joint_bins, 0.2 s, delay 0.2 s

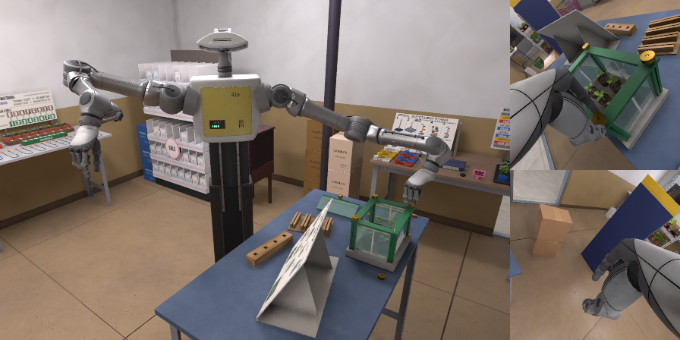R joints 51 109 -60 136 59 -54 72, 521 -452 440, 0 0 -100, 98 -21 0, 21, tips 14 24 134, 17 77 136, 7 47 80, -11 43 71. L joints 10 64 14 52 92 -98 -97, 404 741 187, 0 0 -100, -43 90 0, 12, tips 15 -30 134, 16 -69 136, 7 -49 67, -11 -47 60. Torso joints 899. Base. Camera 1614 0 851, -93 7 -37, 9 100 -2

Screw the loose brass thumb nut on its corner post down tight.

128 127 128 127 128 128 128 52 128 128 128 128 128 128 128 128 128 128 128 128 97 118 147 170 114 170 201 50 128 130 128 128 126 128 128 129 132 128 130 133 128 128 128 128
